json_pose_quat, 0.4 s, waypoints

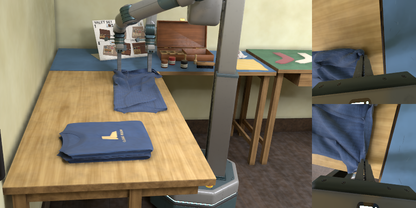R 353 -203 31, -4 17 -99, 24 -96 -17, 3. L 544 -155 32, -5 17 -98, 24 -95 -17, 3. Base. Camera 108 2086 710, 8 -93 -37, -99 -10 5
{"right": {"position": [0.353, -0.203, 0.031], "rotation": [0.085, -0.989, -0.122, 0.010], "gripper": 0.003}, "left": {"position": [0.544, -0.155, 0.032], "rotation": [0.086, -0.989, -0.124, 0.012], "gripper": 0.003}, "base": [0.000, 0.000, 0.000]}

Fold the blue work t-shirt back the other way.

{"right": {"position": [0.354, -0.203, 0.029], "rotation": [0.088, -0.988, -0.124, 0.010], "gripper": 0.000}, "left": {"position": [0.544, -0.155, 0.030], "rotation": [0.085, -0.989, -0.123, 0.011], "gripper": 0.000}, "base": [0.000, 0.000, -0.001]}
